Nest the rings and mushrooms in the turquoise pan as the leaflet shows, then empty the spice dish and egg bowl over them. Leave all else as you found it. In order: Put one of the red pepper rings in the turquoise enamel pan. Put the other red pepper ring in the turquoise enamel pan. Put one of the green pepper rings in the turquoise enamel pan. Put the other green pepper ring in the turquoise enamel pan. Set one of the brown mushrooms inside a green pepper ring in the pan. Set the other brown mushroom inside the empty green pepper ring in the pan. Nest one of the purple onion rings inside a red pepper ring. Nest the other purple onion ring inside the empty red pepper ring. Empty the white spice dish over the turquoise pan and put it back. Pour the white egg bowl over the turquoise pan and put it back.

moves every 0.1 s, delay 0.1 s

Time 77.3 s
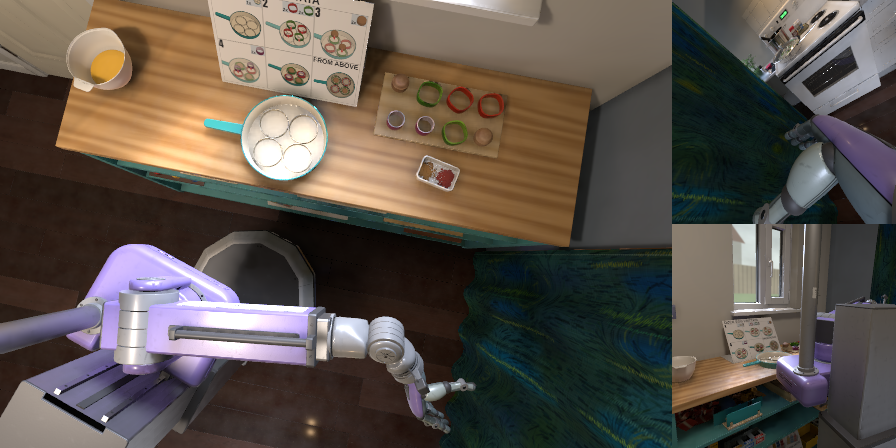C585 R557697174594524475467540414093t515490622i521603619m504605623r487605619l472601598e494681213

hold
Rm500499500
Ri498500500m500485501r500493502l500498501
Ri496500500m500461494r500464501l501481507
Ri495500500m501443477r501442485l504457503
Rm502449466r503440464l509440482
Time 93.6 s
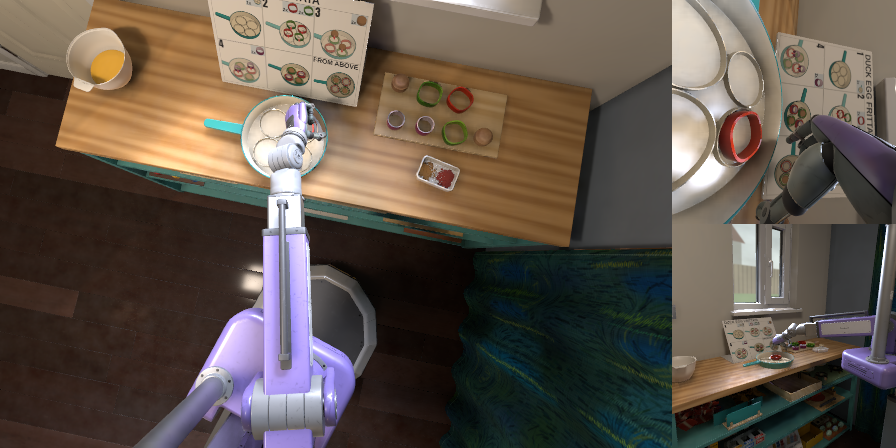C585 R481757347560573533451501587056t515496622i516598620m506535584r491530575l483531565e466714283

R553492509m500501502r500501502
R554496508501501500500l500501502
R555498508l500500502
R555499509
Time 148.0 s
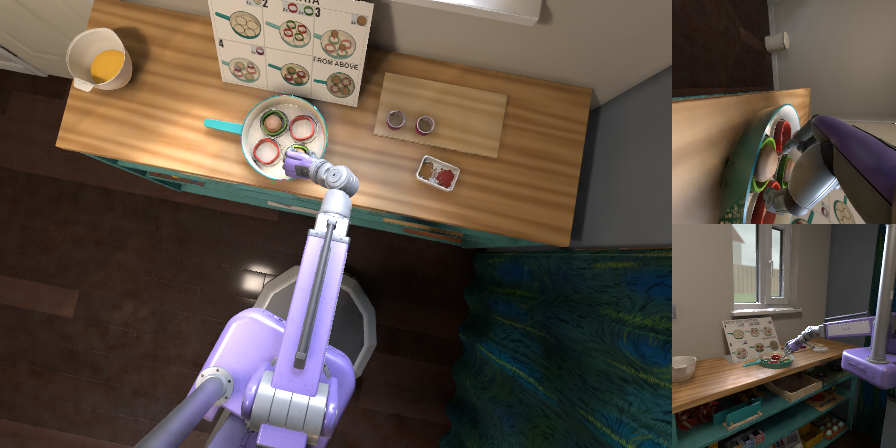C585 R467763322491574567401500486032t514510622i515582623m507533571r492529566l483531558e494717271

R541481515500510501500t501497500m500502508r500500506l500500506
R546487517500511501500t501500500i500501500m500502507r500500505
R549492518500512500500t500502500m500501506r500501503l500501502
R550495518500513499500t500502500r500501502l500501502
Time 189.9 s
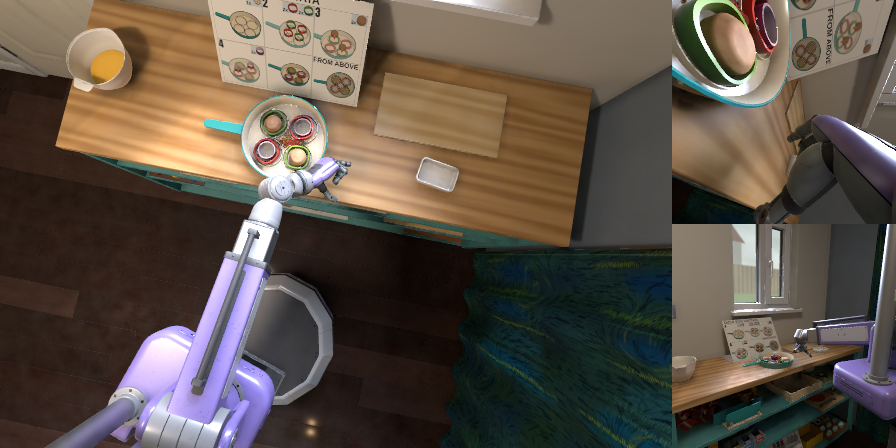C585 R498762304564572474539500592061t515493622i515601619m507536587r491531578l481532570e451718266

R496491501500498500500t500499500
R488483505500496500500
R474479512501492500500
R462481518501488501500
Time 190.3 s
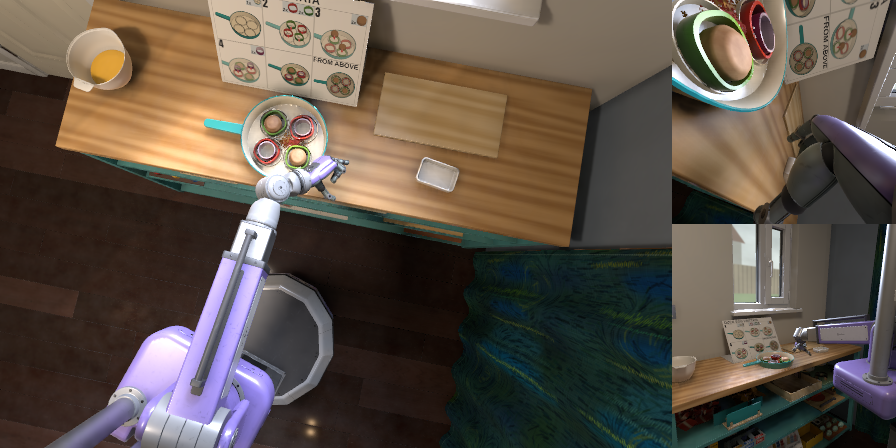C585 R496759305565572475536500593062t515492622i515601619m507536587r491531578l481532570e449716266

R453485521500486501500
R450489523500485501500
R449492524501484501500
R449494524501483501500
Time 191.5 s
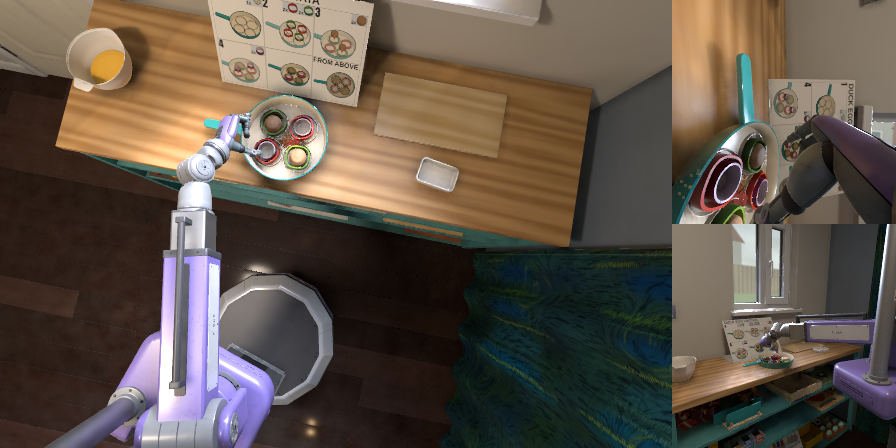C585 R434750336565573520472498596062t515492622i515601619m507536587r491531578l481532570e414708274

R449496525501483501500
R449495525501483501500
R450495525501483502500
R450496525501483502500
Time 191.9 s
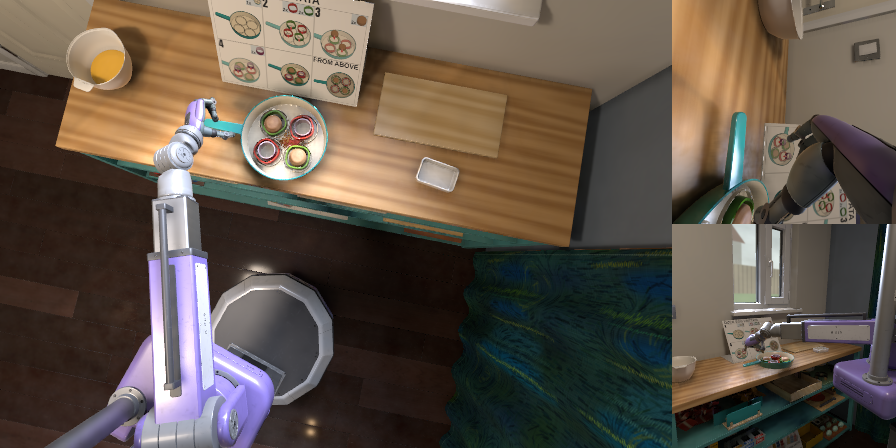C585 R412748347557574535450497587062t515492622i515601619m507536587r491531578l481532570e404707281

R450496525501483502500
R449496526501483501500
R449496526501483501500
R449496526501483502500
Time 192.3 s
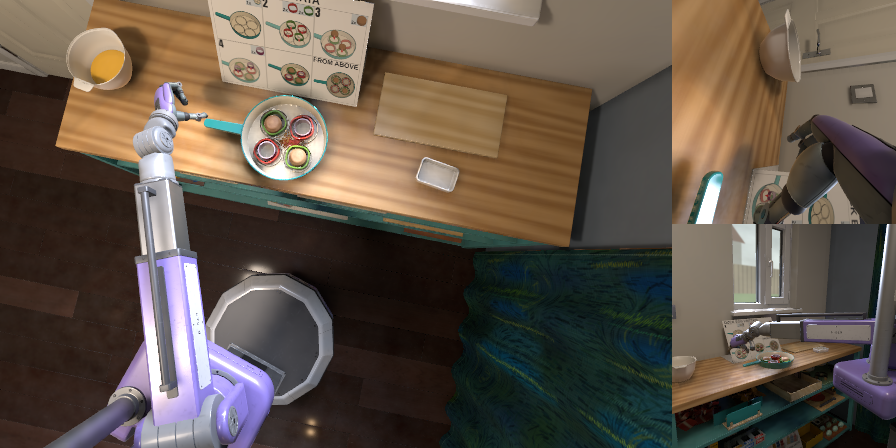C585 R391747358547574548431496573062t515492622i515601619m507536587r491531578l481532570e394706291

R450495525501483502500
R451495525501483502500
R451495526501483501500
R451495526501484501500
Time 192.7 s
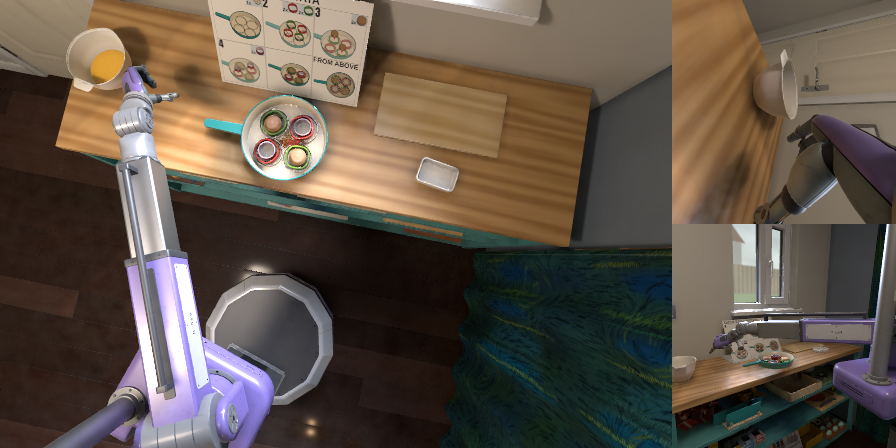C585 R369745369533574558416495554062t515492622i515601619m507536587r491531578l481532570e384705302

R452496525501484502500
R457496523501485502500
R467497517500488501500
R479498511500492501500
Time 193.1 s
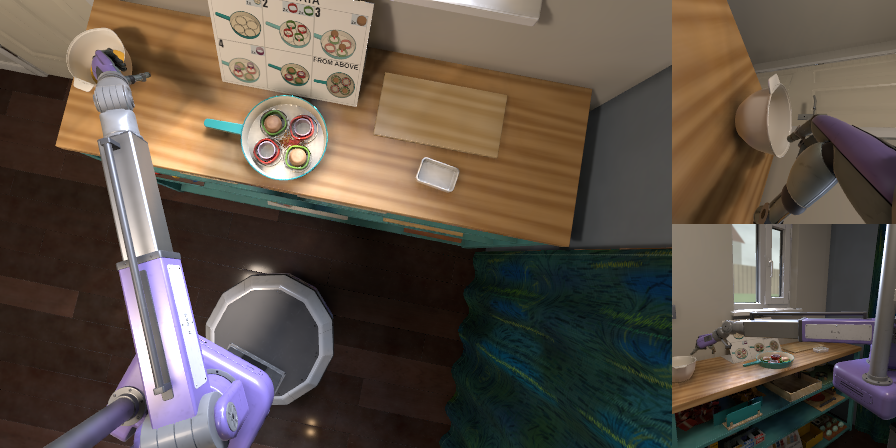C585 R348744379519574565406494535062t515492622i515601619m507536587r491531578l481532570e374704316

R490498505
hold
hold
hold
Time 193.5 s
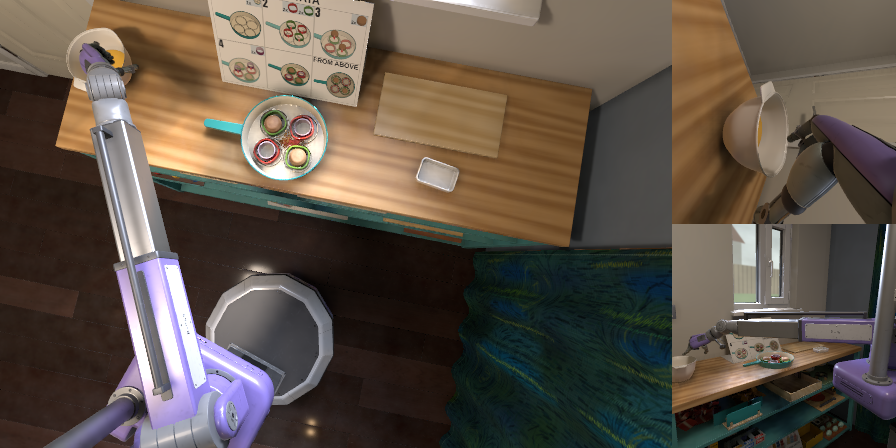C585 R342743382514574566404493528062t515492622i515601619m507536587r491531578l481532570e371704320

Ri501500500m500501501
Ri502501500m499506511r499501503l501501502
Rt500499500i504501500m498524528r498509524l499504513
Ri505502500m498544533r495538542l494523531
Rt500498500m499555524r497564537l491553530
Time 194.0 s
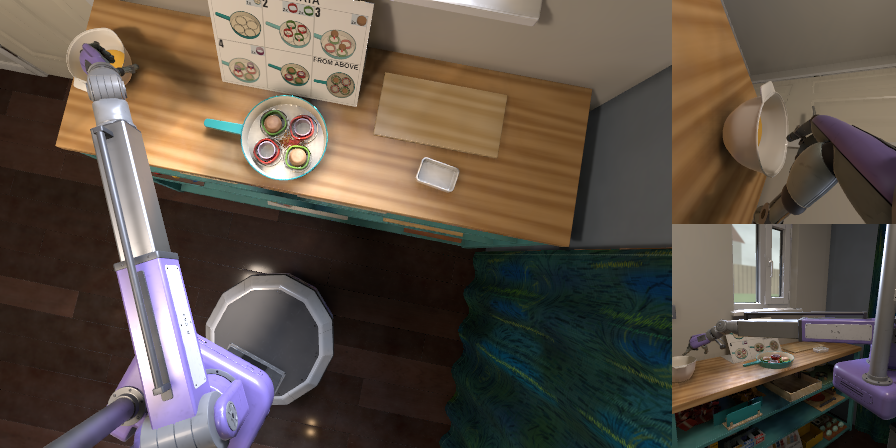C585 R342744382514574566404493528066t515492622i517602619m505543600r490533585l482533574e371704320

Rt500499500m500539510r498562517l492560515
Rm500521501l496542500
Rm500513499r500516496l499521494
Rl500509496
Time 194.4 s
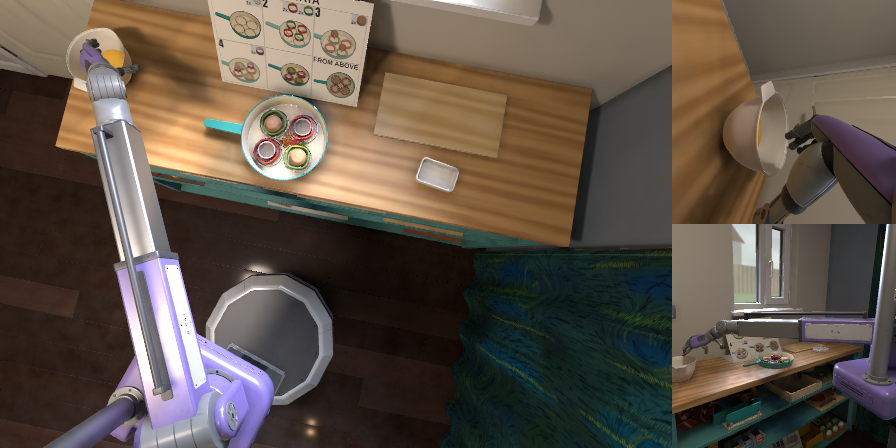C585 R342744382514574566404493528093t515490622i521603619m504598624r487602621l472595602e371704320

R500503501500498500500t500503500i500497501m500497499r500499499l500497501
R500511503500496500500t500507500i500494502m500490500r500494500l500492504
R501517505501495500500t500510500i500491503m500489500r500491500l500493503
R501520504501495500500t500511500i500490503m500490500r500490500l500495502
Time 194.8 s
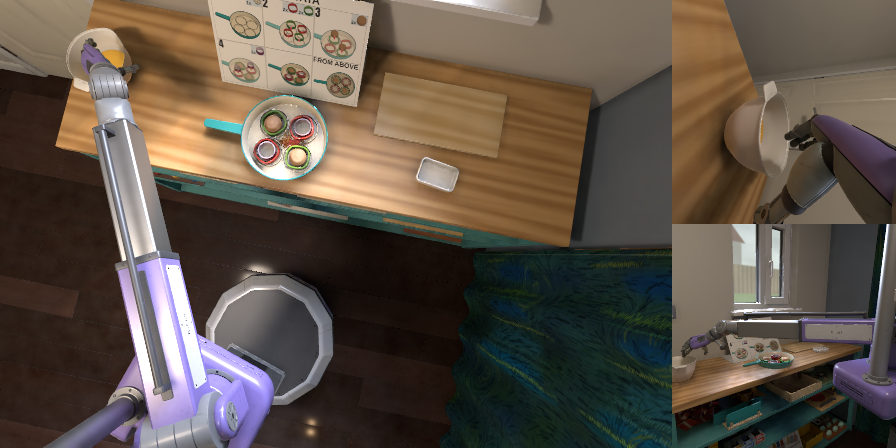C585 R342746383512574566404493525091t515493622i521601620m504598623r487602619l472595602e372706322

R500519502500496500500t500510500i500490502m500490500r500489500l500494502
R500519501t500510500i500490502m500490500r500489500l500492503
R501517500500499500500t500509500i500489501m500489500r500489500
R501514499t500508500i500489500m500489500r500489500l501493502
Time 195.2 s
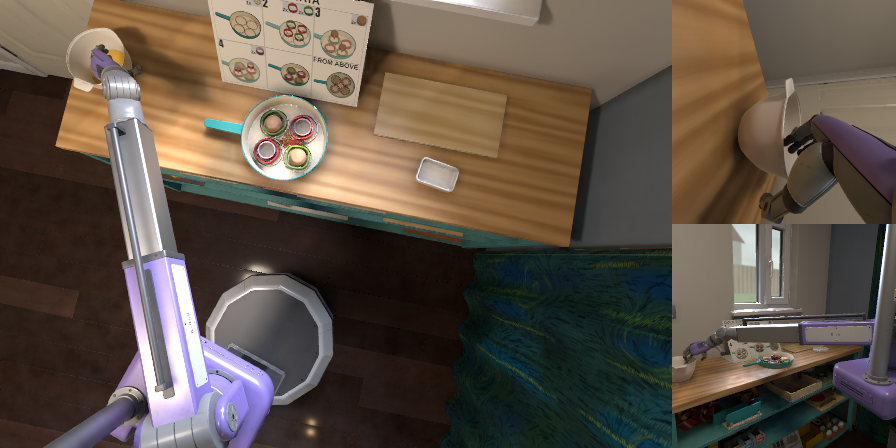C585 R342754385509574567402493520065t515506622i521588623m504585623r487588620l472587605e373714324

R500510499t500507500i500492500m500489500r500489500l501492502
R500504499t500506500i500493500m500489500r500489500l501491502
Rt500507500i500493500m500494500r500489500l500490501
Rt500508500i500491500m500494500r500494500
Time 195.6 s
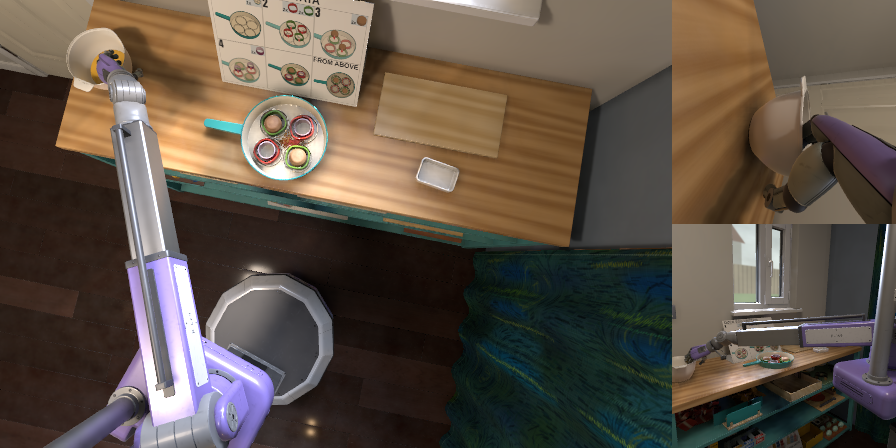C585 R342759385508574567402493520043t515515622i521576623m504571623r487575620l473577607e373718325

Rt500508500i500491500r500494500l500495500
Rt500509500r500497500l500496500
Rt500505500
hold
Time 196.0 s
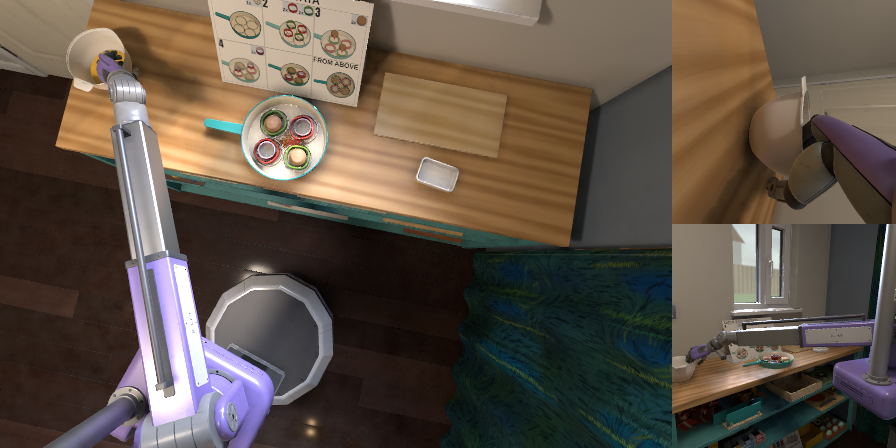C585 R342759385508574567402493520026t515525623i521566623m504565623r487566620l472569608e373718325

Rt501509497i500492499m500495499r500496500l500496500
Rt500504499i500495499m500496499l500497500
Rt500505500i500495499m500495500r500494500l500495500
Ri500495499m500496500r500494500l500495500
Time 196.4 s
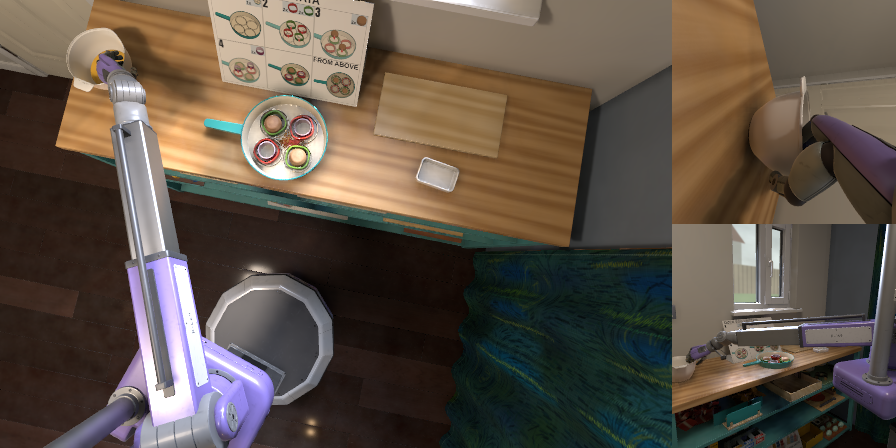C585 R342759385508574567402493520013t516532621i521560622m504561622r487562620l472565608e373718325

Rt499503500i500496499m500496500r500494500l500495500
Rt500504500m500495500r500494500l500495500
Rt500505500i500501500m500496500r500494500l500495499
Rm500495500r500497500l500494499
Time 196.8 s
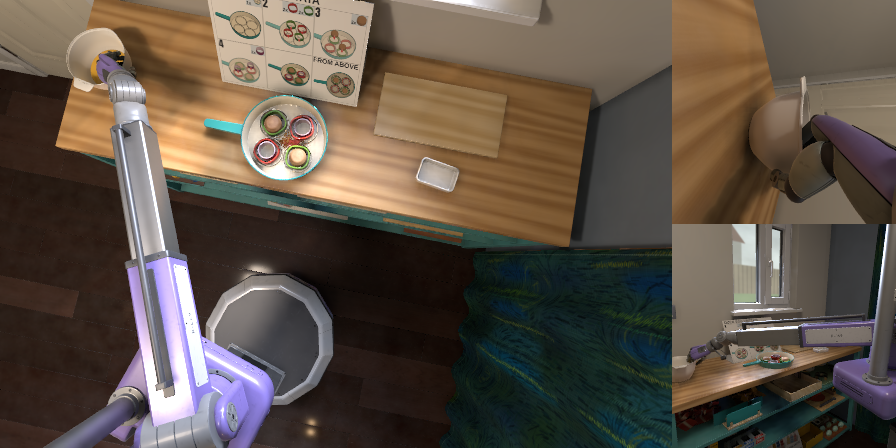C585 R342759385508574567402493520007t515535622i521556621m504557623r487556620l472559608e373718325

Rt500505500m500496500r501500499
Rt500505500m499500500l500499500
Rt500505498i500497499m500498499r500497499l501499500
Rt502517492i500490497m500493496r500496499l501498500
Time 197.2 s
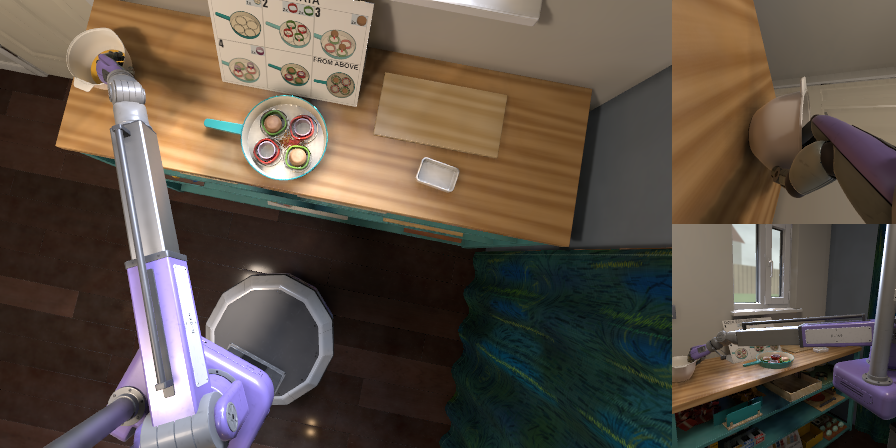C585 R342759385508574567402493520002t515539622i521557622m504555624r488555620l472554607e373718325

Rt504528484i499484494m501488494r501495498
Rt505531481i499483493m501488494r501493497l500499500
Rt504531481i499483493m501487494l500499500
Rr501495498l500499500
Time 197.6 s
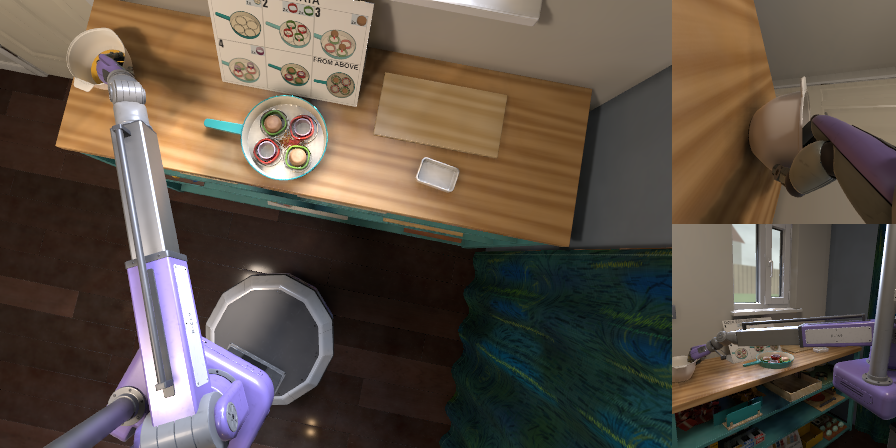C585 R342759385508574567402493520000t516541621i520554621m504554623r488554619l473552607e373718325

Rr501495498
hold
hold
hold
